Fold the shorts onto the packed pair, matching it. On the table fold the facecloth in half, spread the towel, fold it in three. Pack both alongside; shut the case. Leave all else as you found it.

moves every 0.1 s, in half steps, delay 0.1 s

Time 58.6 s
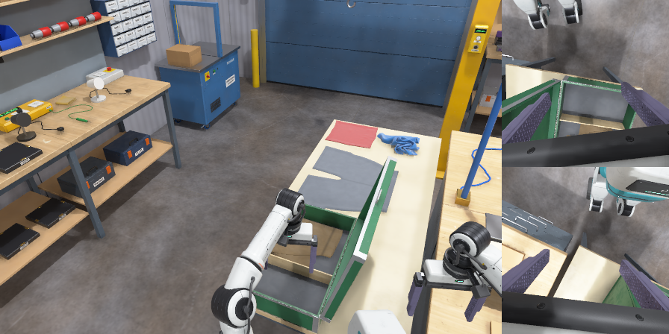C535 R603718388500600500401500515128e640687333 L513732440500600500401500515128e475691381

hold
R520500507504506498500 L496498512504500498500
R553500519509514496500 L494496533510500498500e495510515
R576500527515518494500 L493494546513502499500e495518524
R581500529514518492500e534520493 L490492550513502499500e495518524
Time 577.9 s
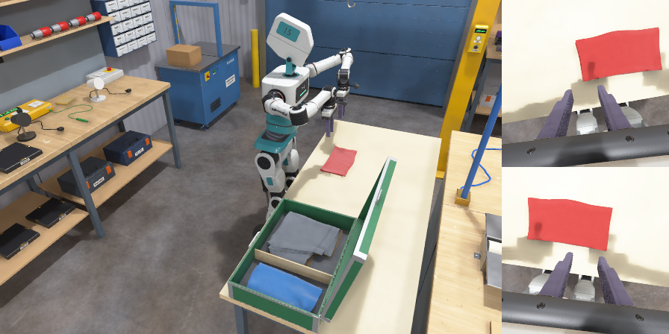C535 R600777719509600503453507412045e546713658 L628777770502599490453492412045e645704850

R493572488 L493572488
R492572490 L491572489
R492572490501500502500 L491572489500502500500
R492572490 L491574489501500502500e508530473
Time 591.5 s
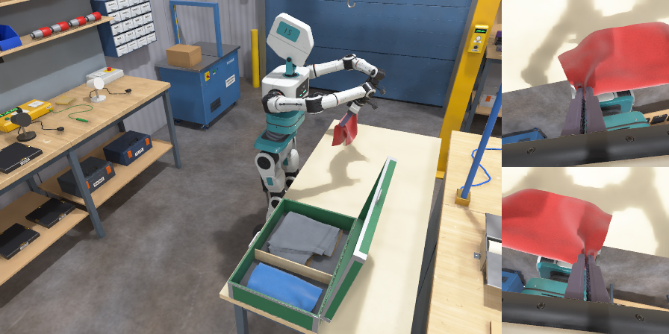C535 R615759715464589527453508412005e568706675 L639759760458590515453492412004e646705822

hold
hold
hold
hold
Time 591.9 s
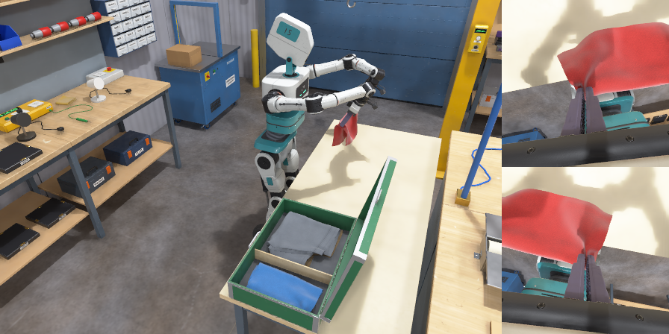C535 R615759715464589527453508412005e568706675 L639759760458590515453492412004e646705822

hold
hold
hold
hold
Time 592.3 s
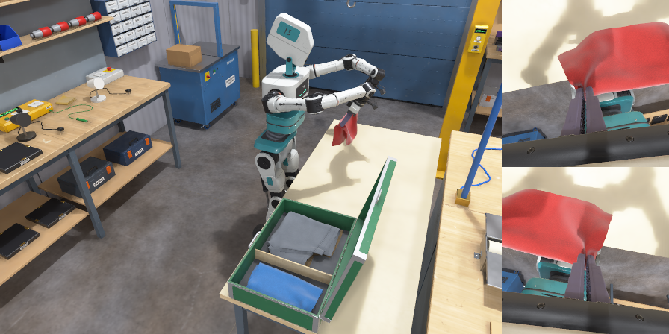C535 R615759715464589527453508412005e568706675 L639759760458590515453492412004e646705822

hold
hold
hold
hold
hold
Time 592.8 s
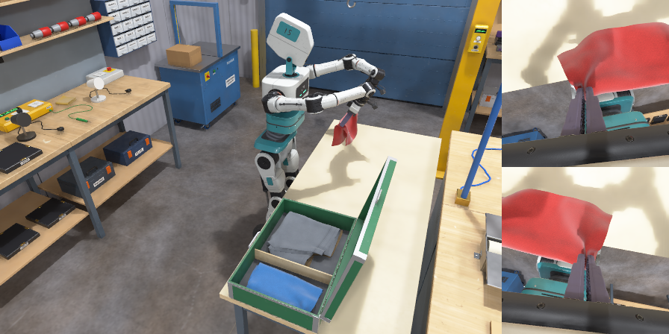C535 R615759715464589527453508412005e568706675 L639759760458590515453492412004e646705822

hold
B500500498
B499500493
B497500487
B496500480
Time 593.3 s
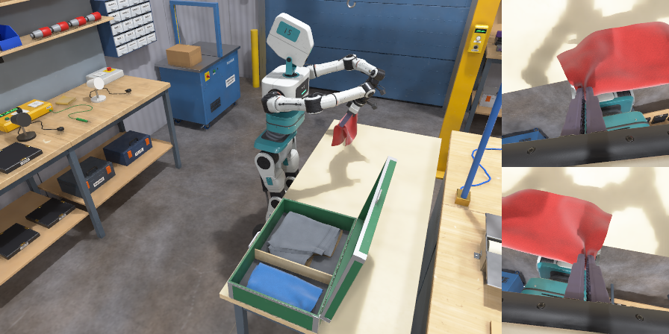C535 R614759714465589527452508413005e567706675 L638759758458589515452492412004e646705821

B494500473
R499500498 L499500498 B493500466
B492500461
B491501455
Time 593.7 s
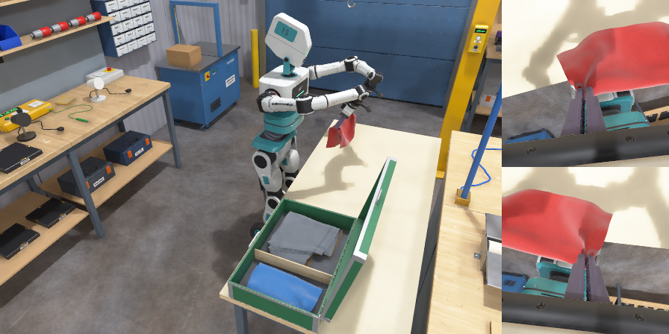C535 R605759709467589531445508417005e555706673 L633759750459589519445492417004e646705813

L499500498 B490501449
L500500500500502500500 B489501444
B488500439
R497500499 B487500435
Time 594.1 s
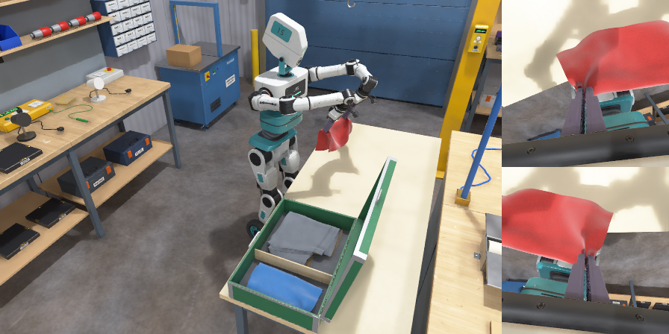C535 R587759701473589535432508427005e534706674 L622759737463589525432492427004e645705797

L497498499 B487501431
B486501427
B485501423
B484501421
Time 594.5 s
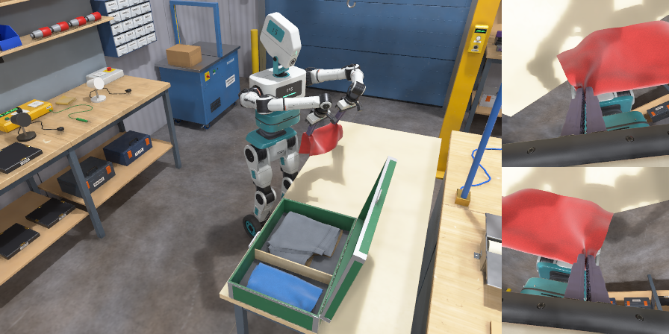C535 R562759694481589541418508443005e505706679 L604759722469589533418493443004e640705777

B484502419
B484502418
B484501417
B484501416
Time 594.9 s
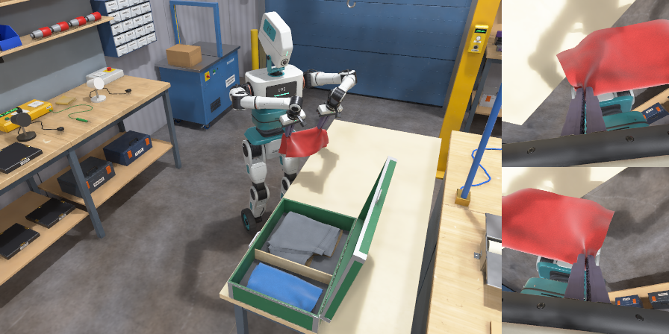C535 R533759694492589544407508465005e474706693 L580759711478589539406493466004e628705755

B483501416
B483501417
B484501418
B485501420
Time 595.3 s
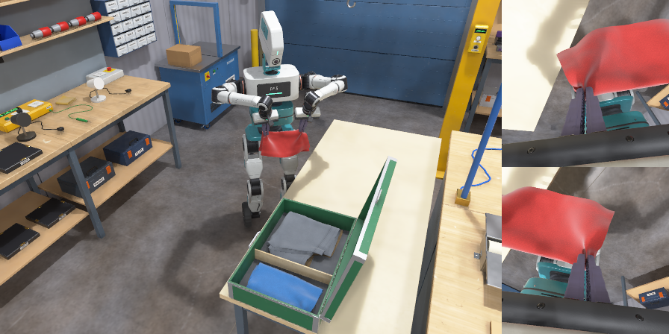C535 R503759702503589545401508490005e446706715 L553759706489589544401493490004e611705736

B485501422
B485501425
B485501428
B486501432
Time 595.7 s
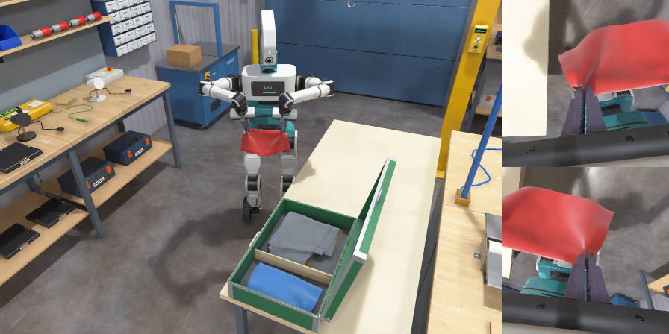C535 R478759715513589543401508514005e426706742 L528759707500589545401493514004e591705723

B488501436
B489501441
B489501446
L502500499 B490500451
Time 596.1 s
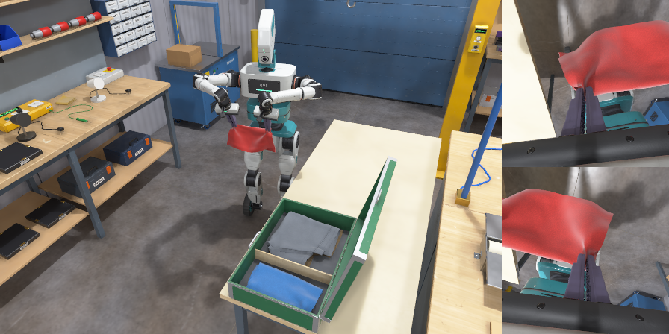C535 R461759729521589539406508532005e415706767 L508759713508589544406493532004e573705716

B492500456
R501500497 B493500462
B494500469
B495500476
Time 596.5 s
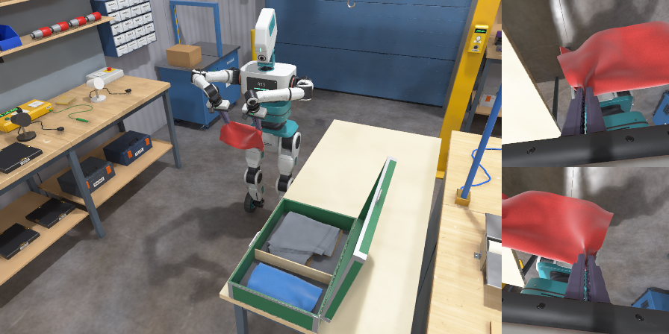C535 R451759740526589536411508544005e410706785 L496759718514589543411493544004e559705713

L503500501 B496500482
R502500499 B498500488
L502500499
L501500497500500500500 B502500499
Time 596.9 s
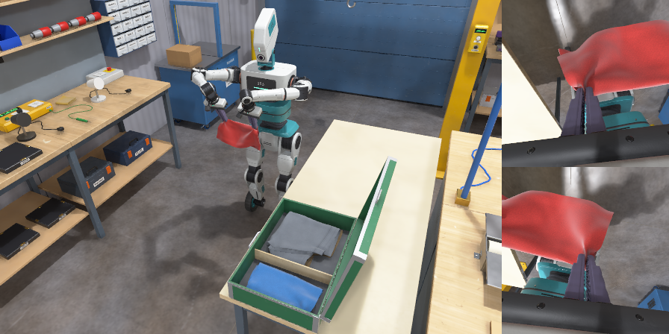C535 R448759745528589535413508548005e408706793 L492759721516589542413493548004e554705712

B507500500
B512500500
B518500500
B524500500
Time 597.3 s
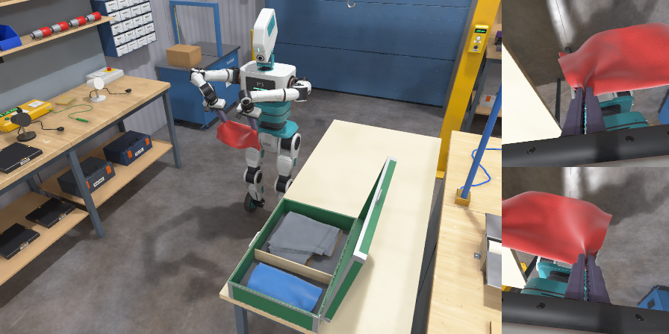C535 R446759742528589535413508548005e407706791 L490759717515590542413493548004e552705710

B529500501
B534500501
B538500500
B543500500
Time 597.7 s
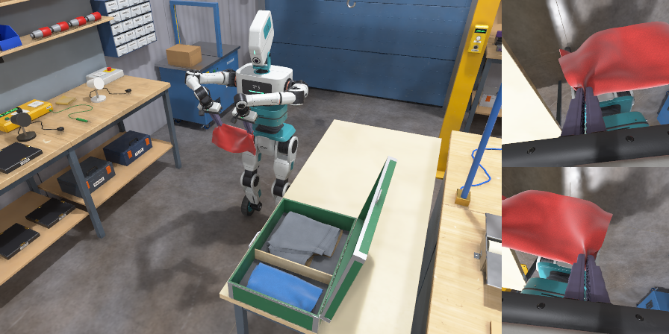C535 R440759730528589535413508548005e401706780 L484759706515590542413493548004e547705699

B547500500
B552500501
B555500501
B559500501
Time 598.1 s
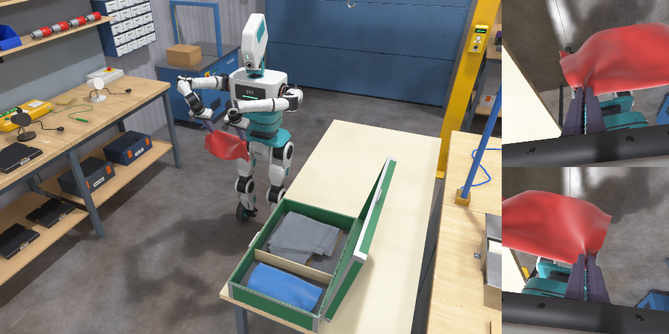C535 R430759711528589535413508548005e391706762 L474759687515590542412493548004e537705681

B562500500
B565500500
B567500501
B569500501
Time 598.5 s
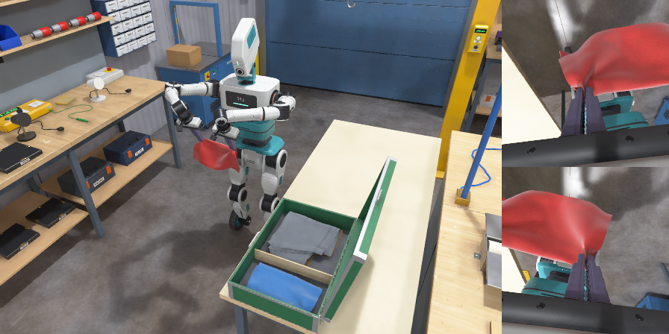C535 R416759687528589535413508548005e378706738 L460759663515589542412493548004e524705658

B571500501
B572500501
B573500501
B574500500
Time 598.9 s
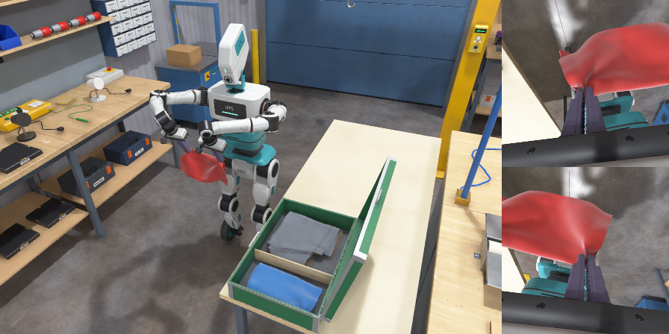C535 R401759659527589535412508547005e363706711 L445759635515589542412493547004e509705631

B574501500
B574501501
B573500501
B571500501
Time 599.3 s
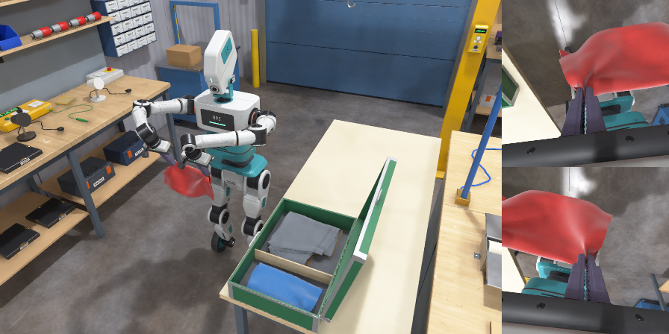C535 R386759631527589536412508547005e348706682 L430759606515589542412493547004e494705602

B570500501
L501500502 B568500501
B566500500
B563500500
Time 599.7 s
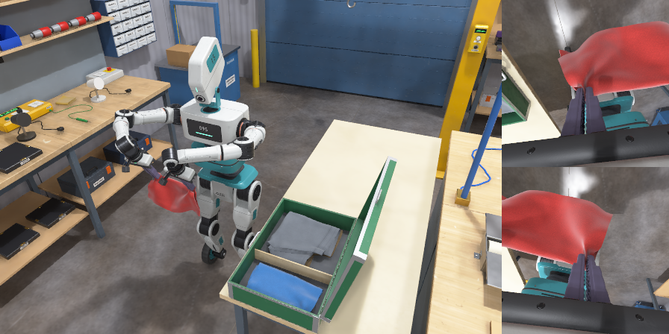C535 R371759604527589536412508547005e333706655 L416759580515589542412493547004e479705575

B560500501
B556500501
B553500501
B549500500
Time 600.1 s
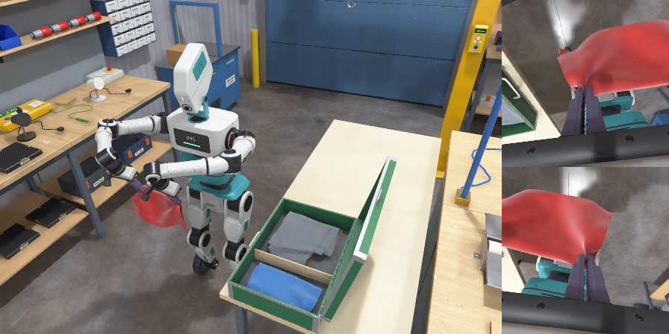C535 R359759581527589536412508547005e320706631 L403759557515589542412493547004e467705552

B545500500
B540500500
B535500501
B530500501
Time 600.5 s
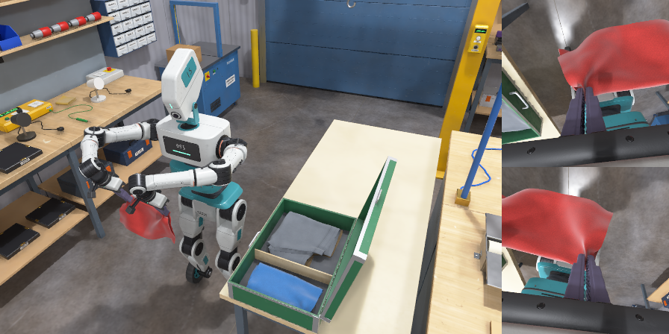C535 R350759564527589536412508547005e311706613 L394759540515589542412493547004e457705534

B525500500
B520500500
B515500500
B510500500
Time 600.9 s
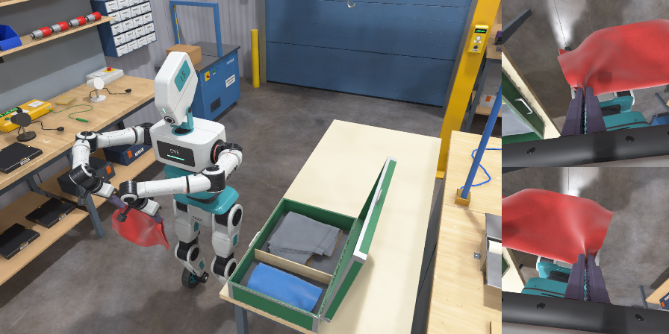C535 R346759556527589536412508547005e305706603 L390759532515589542412493547004e452705524

hold
B502500505
B504500513
B509500523
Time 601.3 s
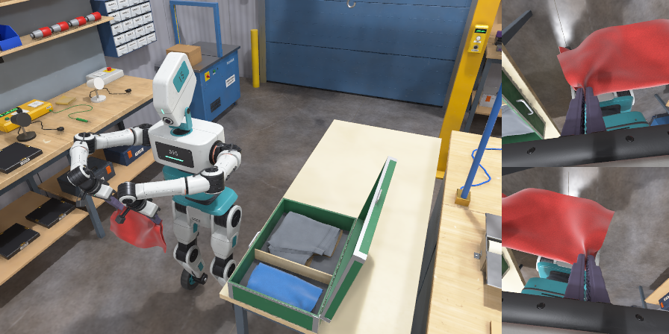C535 R345759553527589536412508546005e304706600 L390759529515589542411493546004e451705522

R500502496 B513500534
L501500497 B517501543
R502500499 B520501551
L502500499 B522501559
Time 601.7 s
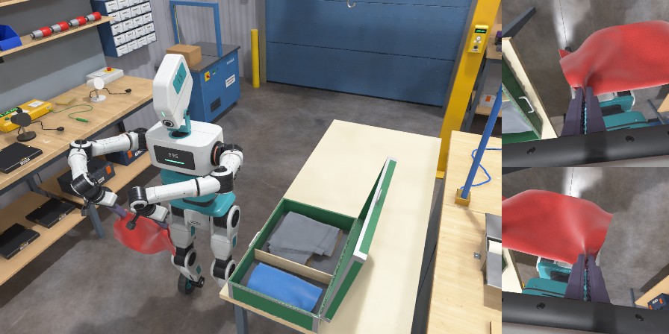C535 R352759540523589539407508536005e306706585 L399759521510590543407493536004e460705521

B524501565
R502500499 L502500499 B526502570
B528502575
B529502578
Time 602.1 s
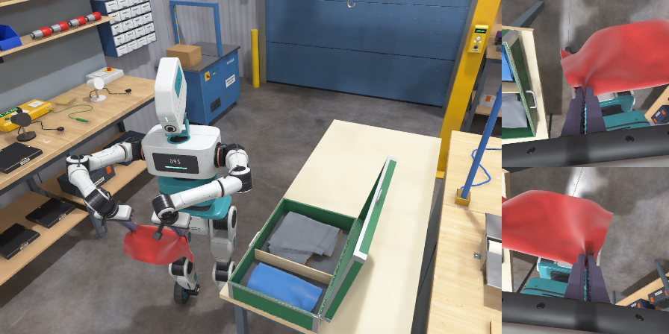C535 R369759518515589543402508517005e314706555 L418759510501590545402493517004e477705522

B529502579
B529502579
B529502578
B528502576
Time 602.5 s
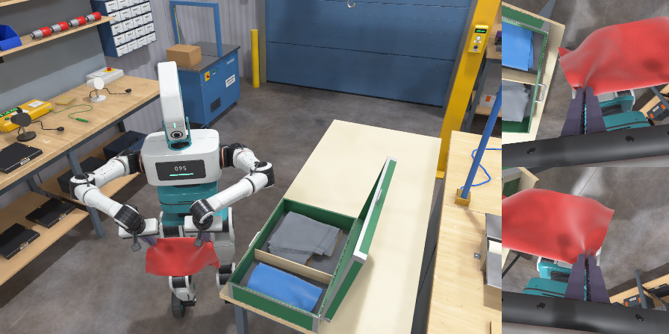C535 R394759498504589545401508493005e331706521 L444759502490589543401492493004e497705528

B527502572
B525502567
B523501560
B520501553
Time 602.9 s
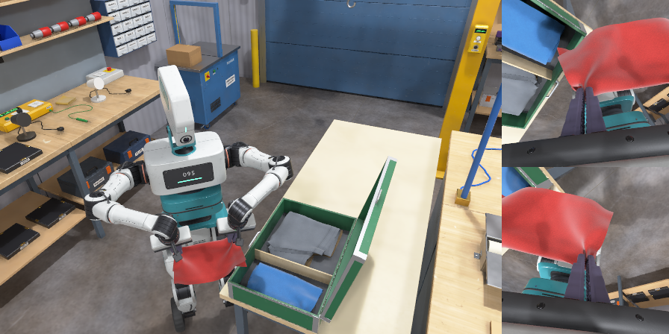C535 R419759486494589545404508472005e355706494 L467759500481589540404492472004e515705538

B516501545
L498500501 B513501536
B510500527
R497500499 B506500517
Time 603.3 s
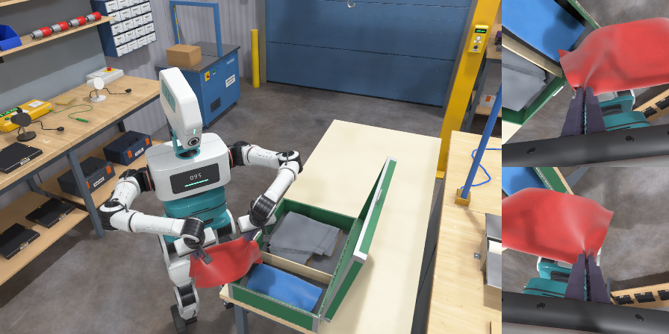C535 R436759481488589543409508460005e372706479 L482759502476589538409492460004e524705545

R496500500 L497500499
hold
hold
hold
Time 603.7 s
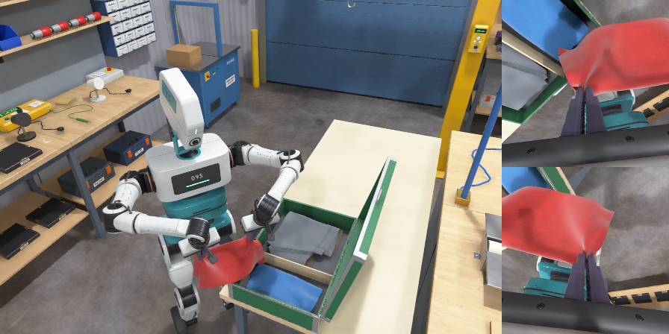C535 R438759481488589543410508458005e375706477 L483759502475589537410493458004e526705547

hold
hold
hold
R500500500500500500500 L500500500500500500500
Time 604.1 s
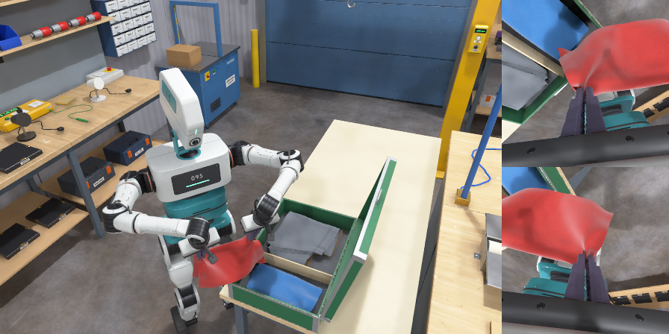C535 R438759481488589543410508458005e375706477 L483759502475589537410493458004e526705547

hold
hold
hold
hold
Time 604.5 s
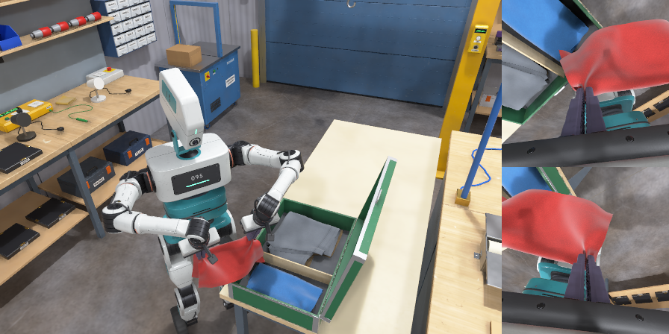C535 R438759481488589543410508458005e375706477 L483759502475589537409493458004e526705547

hold
hold
hold
hold
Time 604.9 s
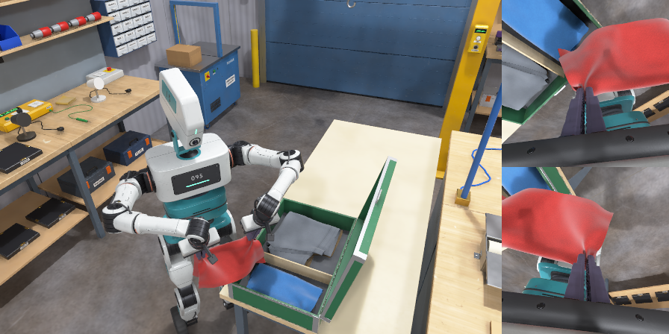C535 R438759481488589543410508458005e375706477 L483759502475589537409493458004e526705547

hold
hold
hold
hold
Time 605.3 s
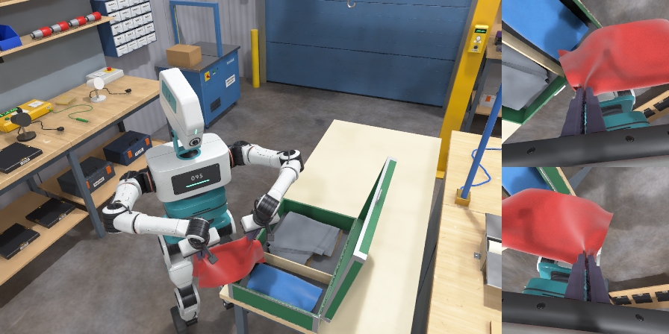C535 R438759481488589543410508458005e375706477 L483759502475589537409493458004e526705547

hold
hold
hold
hold
hold
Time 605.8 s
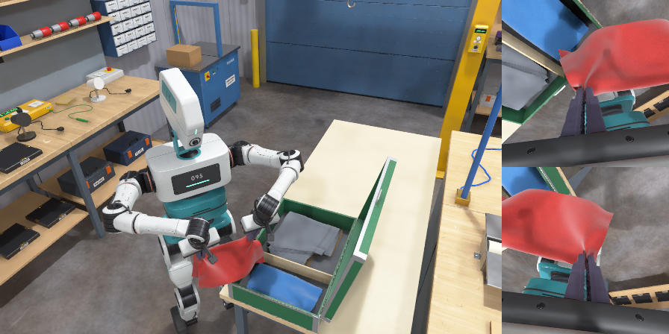C535 R438759481488589543410508458005e375706477 L483759502475589537409493458004e526705547

hold
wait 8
B503500502
B513500511
B526501523
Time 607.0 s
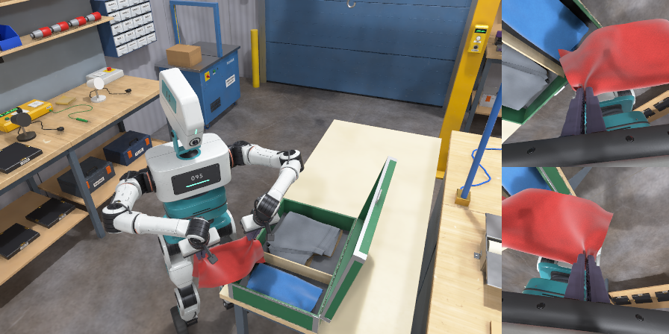C535 R438759481488589543410508458005e376706476 L483759502475590537409493458004e526705547

B532501529
B527500524
B513500511
hold
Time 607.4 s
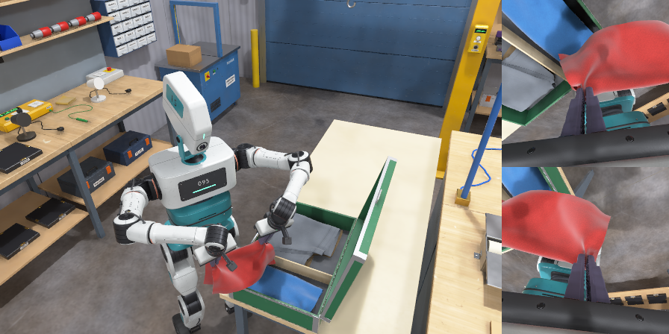C535 R450759473485589543413508452005e389706463 L494759497473589536412492452004e534705545

hold
hold
hold
hold
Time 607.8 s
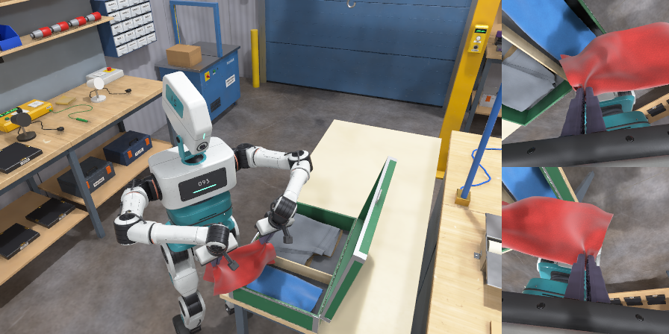C535 R451759472485589542413508451005e389706463 L495759497473590535413493452004e534705545

hold
R500500500500500500500 L500500500500500500500
hold
R500500500 L500500500
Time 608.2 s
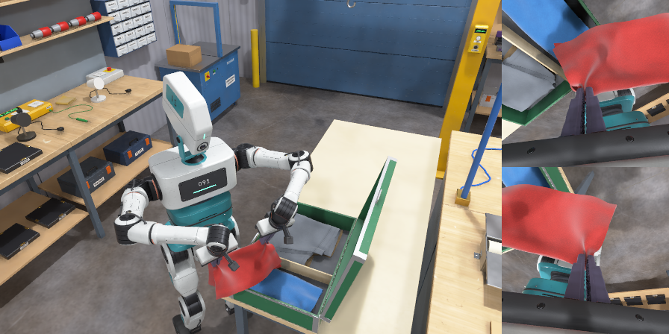C535 R451759472485589542413508452005e390706463 L495759497473589535413492452004e534705545

hold
hold
R507500506498506501500 L511500495497506499500
R512502514497514499500 L522502491497514499500e491492493
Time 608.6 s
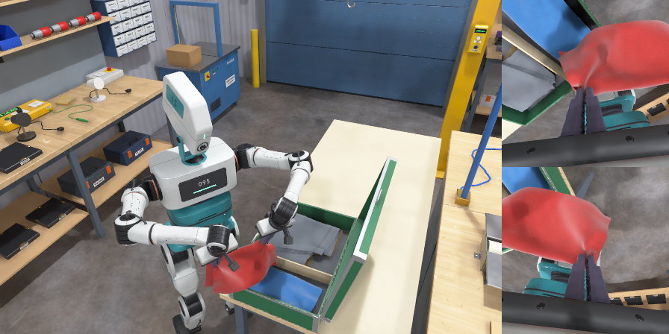C535 R452759472485589542413508452005e390706463 L495759497473589535413492452004e534705545

R516502517497518499500 L526502489497516499500e487488490
R515500515497518499500 L526500489497516499500e488490492
R516502517497518499500 L526502489497518499500e486490493
R518502517497518499500 L526502489497518499500e486490493
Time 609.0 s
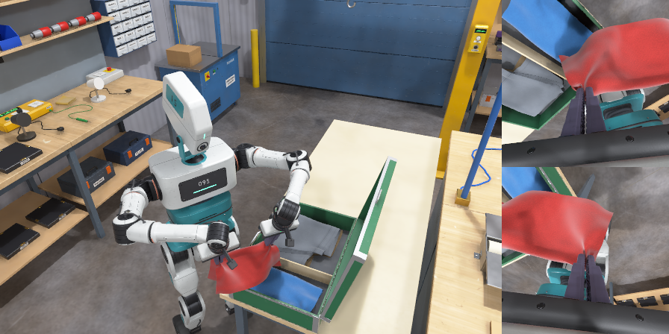C535 R455759475490590542408507462005e388705463 L500759494477590536408492462004e532704543

R517502515496518502500 L526502489497518497500e487488495
R515502515496518502500 L526502489495518498500e491492493
R516502517497518499500 L526502489496518500500e491494493
R518500517497518499500 L526502489497518499500e488494492
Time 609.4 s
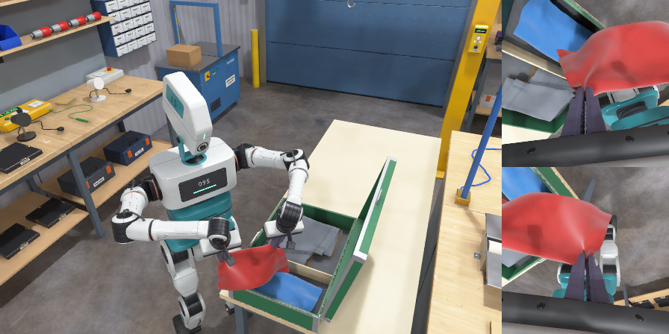C535 R458760479495591540403506475005e388704463 L506760492483591537404492475004e530702541

R518500517497518499500 L525502487497518497500e485492491
R518502518497518499500 L523502486497518497500e486494493
R521502519497518499500 L520500485495518498500
R521502519497518499500 L521502487497518497500
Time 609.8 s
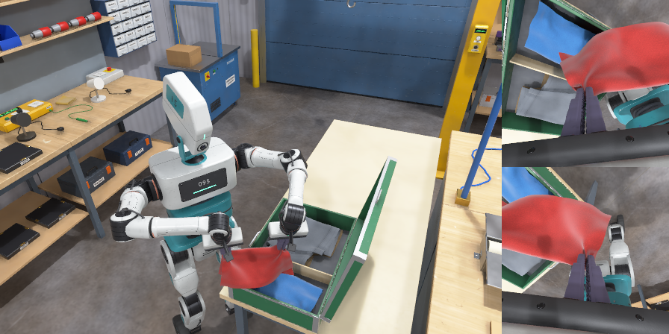C535 R462760482501592539401506488005e387702464 L511760489488592537401492488004e527701539

R521502519496518500500 L523502486497516499500
R520500518496518500500 L523502486497518499500
R520500518498518501500 L523502486495518498500
R521502519498518501500 L521502487495518498500
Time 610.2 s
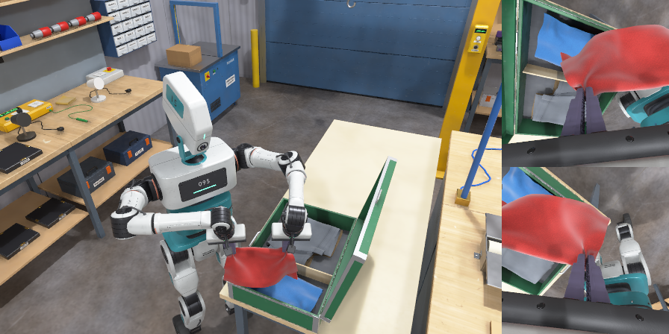C535 R467760487506593535400506501005e388700464 L516761486494593536400493501004e525701537

R521502519497518499500 L520502485497518499500
R520502518497518499500 L522502485497518499500
R522502517497518499500 L519502488497518499500
R527502517496518500500 L519502488497518497500
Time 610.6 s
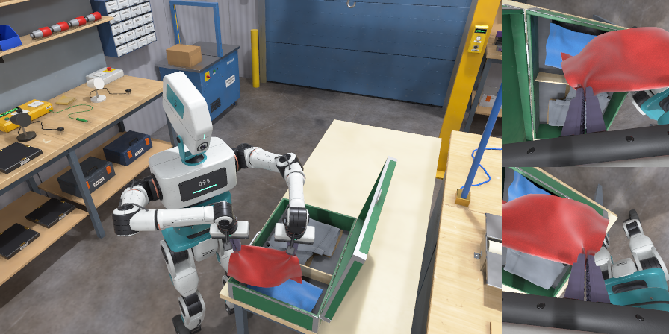C535 R471761491511594533401506514005e389698465 L521761483499594534401494514004e523702535

R528502516496518500500 L517502489495518498500
R527500517497518499500 L517502489496518500500
R527500517497520499500 L517500489496518500500
R527502517496520500500 L516502487497518497500
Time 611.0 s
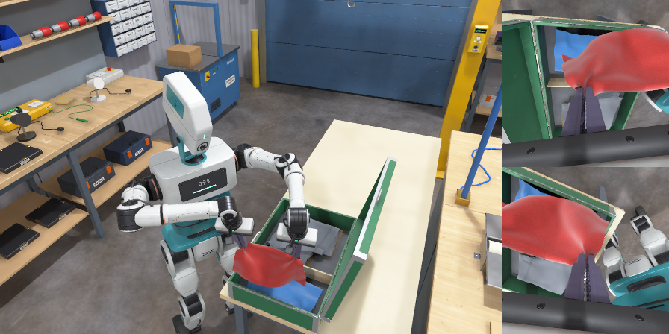C535 R476761494514595529403507525005e393696467 L524761481504595531403495525004e522702535

R525504518496518500500 L517500489497518497500
R526502515497518499500 L517502489497520499500
R527500517497518499500 L517502489496520500500
R524502516497518499500 L515504489497516499500
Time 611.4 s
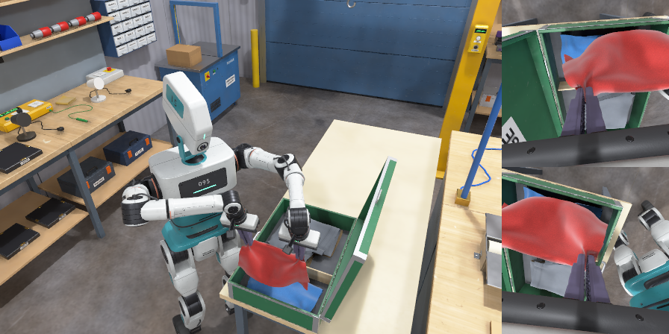C535 R483762498518596523409508540005e396693470 L528762478509596528408497540004e521702534

R515516511 L511514495497510499500
R506528504500504500500 L504528498
R503534503 L503534501
R502534504 L502534504
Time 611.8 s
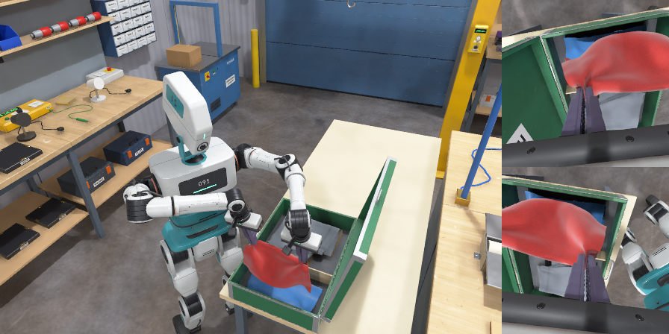C535 R486765500520596520412509547004e400692471 L530765477511596525412498547004e523704535

R502534504 L502534504
R502532504 L502532504
R501518502 L501520502
R500506500
